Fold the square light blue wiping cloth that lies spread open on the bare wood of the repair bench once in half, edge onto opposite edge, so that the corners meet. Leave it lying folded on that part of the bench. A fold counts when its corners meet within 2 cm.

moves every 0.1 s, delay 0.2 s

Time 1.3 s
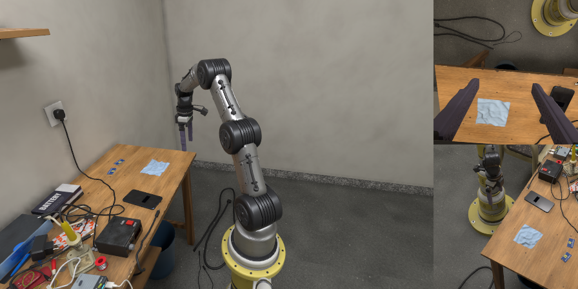C530 R470624464500600500479500402080e500533403

hold
R493500503501507500500
R483500507502518501500
R476501509502524502500
R475502510502526502500
R475504510502526501500
R475505509502526501500
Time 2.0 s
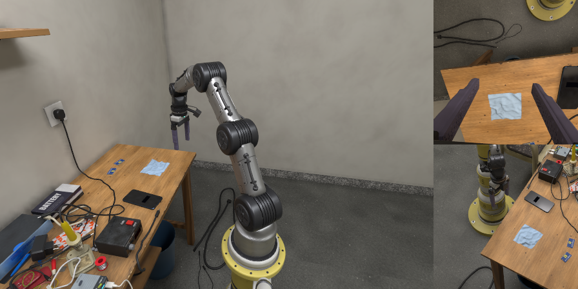C530 R462624467499600503454502411080e496535405

R475507510502527502500
R475508510502527502500
R475511510502526501500
R475513510503526501500
R475515510503526502500
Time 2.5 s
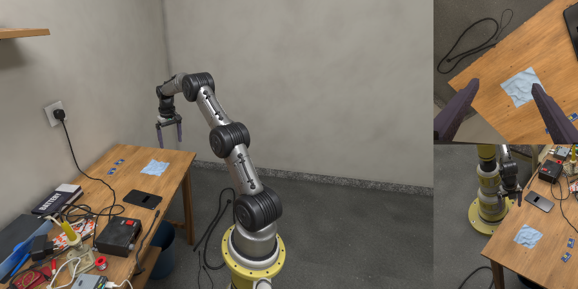C530 R448628472499600507416503445080e488543409

R475517510503526502500
R475520510502526502500
R475523510502526502500
R475526510503526502500
R475528510503526501500
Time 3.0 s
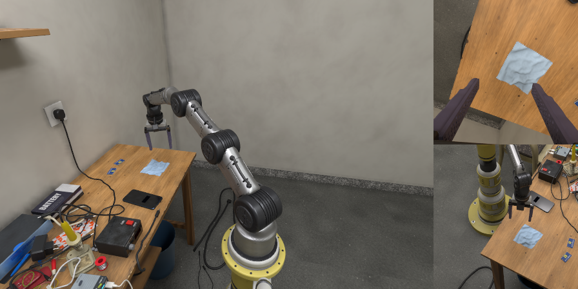C530 R434637478501599511400502492080e478557414

R482522507502520501500
R492510504
hold
R500500500
hold
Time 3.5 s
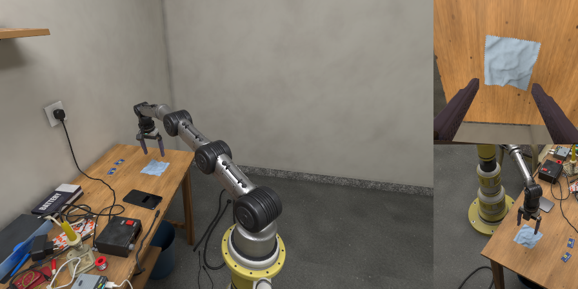C530 R426647482504599514403500524080e470575417

R500500500500500500484
R502508500499501501500
R506521499497503501469
R509530499496503501500
R509533499495503502500
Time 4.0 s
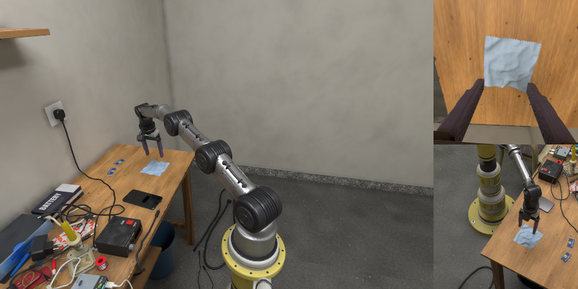C530 R426650481503599512403500525058e470575418

R507528499
R502520500499501501500
R500513500500501500500
R500510500
R500506500
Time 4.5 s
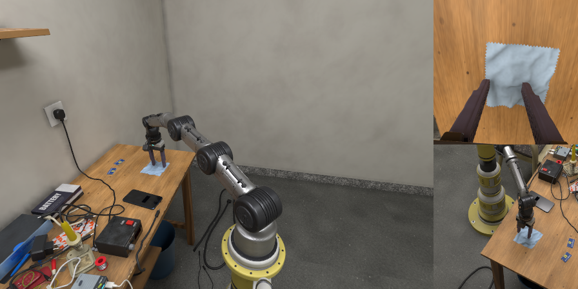C530 R429664481501600507404499529048e471582421

hold
hold
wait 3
R500501501
hold
R500502500500500500508
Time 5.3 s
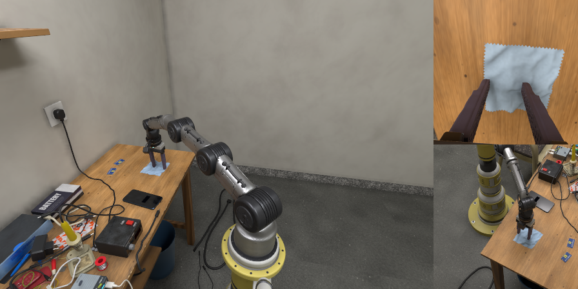C530 R429666481502600507404500530048e471583421

hold
R500501500500500500509
R500500500
R500501500500500500508
hold
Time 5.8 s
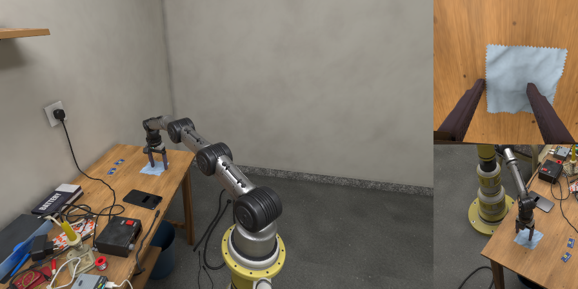C530 R429667481502600507404499530064e471584421

R500502500500500500508
hold
R500503500
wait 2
R502503498
R503504495
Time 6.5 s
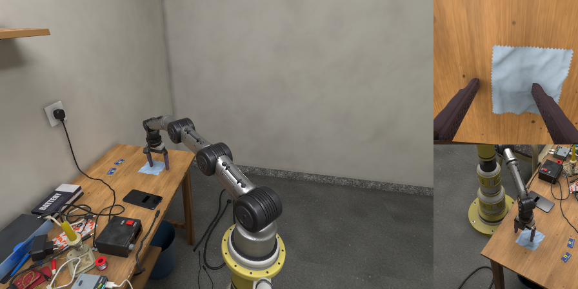C530 R429667481501600507404499530080e471584421

R504504492
R505504490
R505504490
R504504490
R504505491
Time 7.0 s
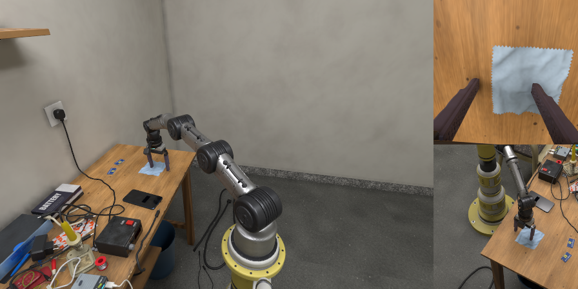C530 R430667479501600508404499529080e472580420

R503505492
hold
R502505495
hold
hold
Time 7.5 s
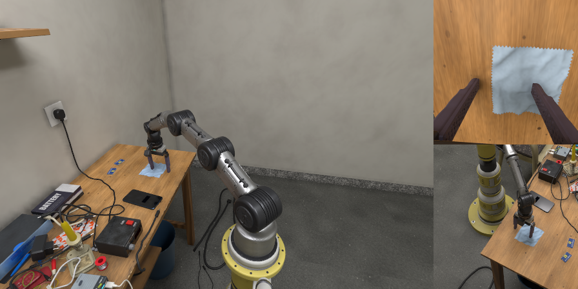C530 R432667476501600508404499529080e472576419

hold
R501503498
R501497497
R501489498
R499483500
R499485503501500500478
R494492513506499498500
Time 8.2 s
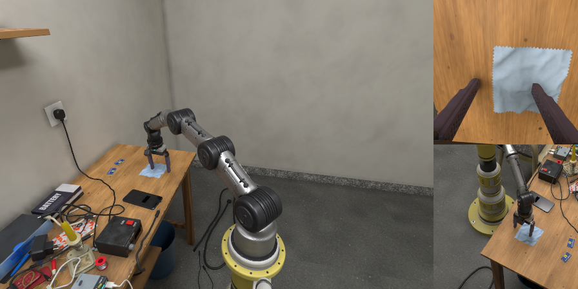C530 R432665475502600507404499529080e473574418

R489498525511498496463
R486501530513497496500
R487502530513497496500
R492506518509499497500
R497511506504500499500
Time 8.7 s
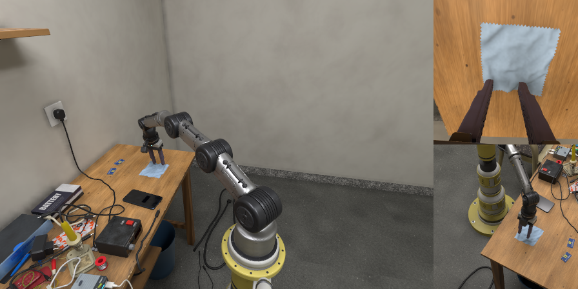C530 R428661485506598520404500527036e469579418

R499512502
R500510500
hold
hold
hold
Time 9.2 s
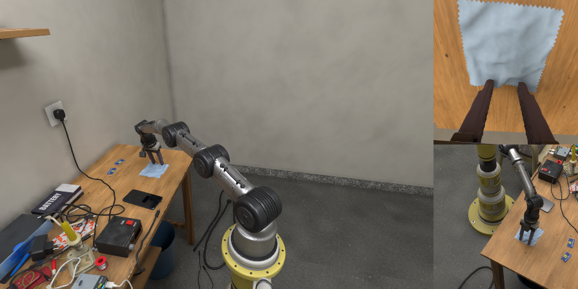C530 R426666489508596528403500526036e467587418

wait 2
R500501501
R500502501
R501503501
R501504500
R501504500500500500507
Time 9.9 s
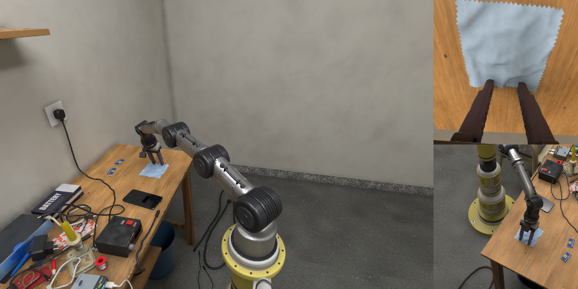C530 R426667489508596528403500526036e467587418

hold
hold
hold
R501505499499500500508
hold
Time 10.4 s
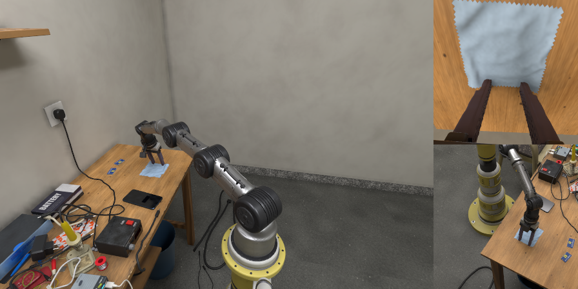C530 R426667490507595529403500526043e467587418

hold
hold
R501505499500500500508
hold
hold
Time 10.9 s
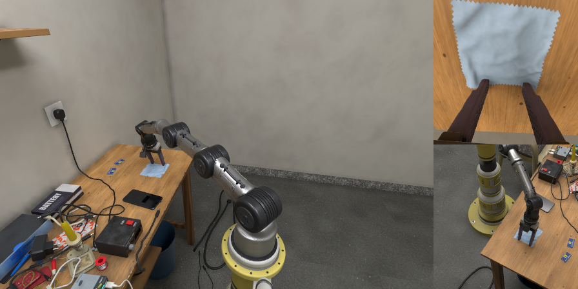C530 R426667490507596529403500526057e467587419

hold
R502505499499500499508
hold
hold
hold
hold
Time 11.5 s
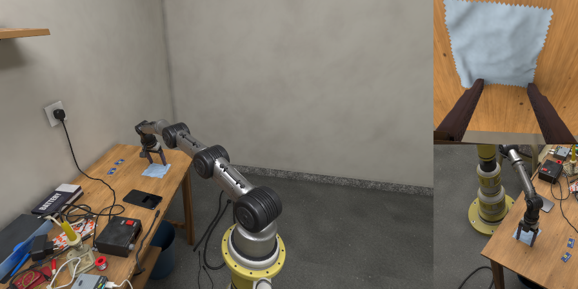C530 R426667490508596529403500525066e467587419

R501506499
hold
R501505499
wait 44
R503504498
R505505496
R507505495
R509505494
R510505494
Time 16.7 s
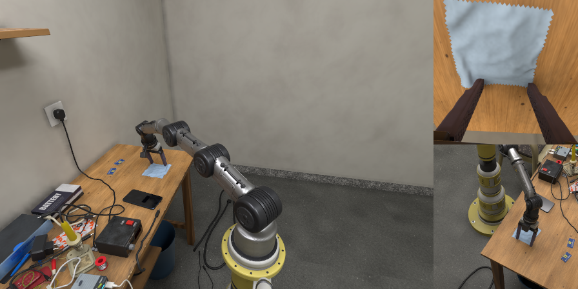C530 R427667489507596529403500525066e467586418

R510505493
R509506494
R507506495
R506506496
hold
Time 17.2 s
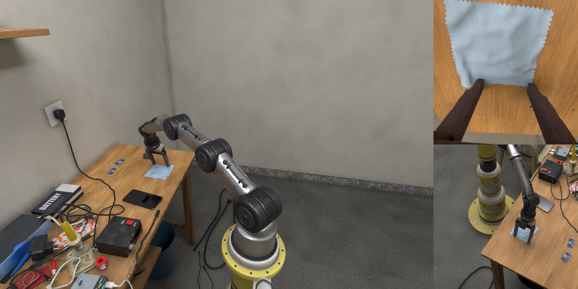C530 R431667487507595529403500525066e469579417

hold
hold
R502499498
R502493498
R500492499
R500495498499500501497
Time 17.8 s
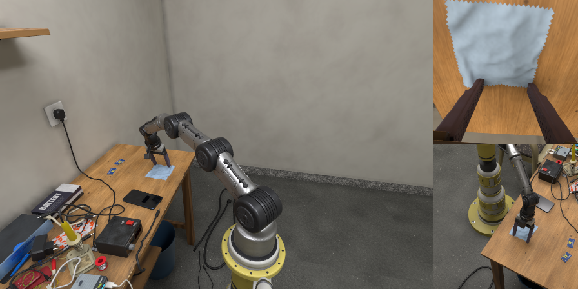C530 R432666486508596528403501525066e470577417

R500496491495500502500
R500493484490500503500
R499491480488500503497
R499491479487500503495
R500491479487500503500
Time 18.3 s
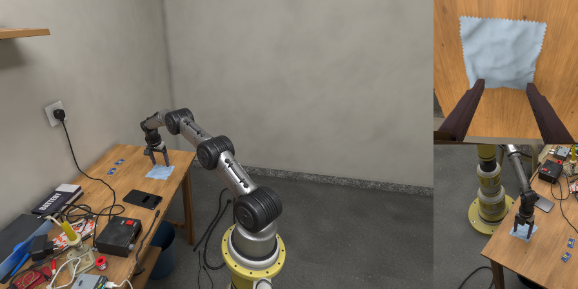C530 R432662481505598518403500526060e471574417

R500492481488500503500
R500495488492500502500
R500498496
hold
hold
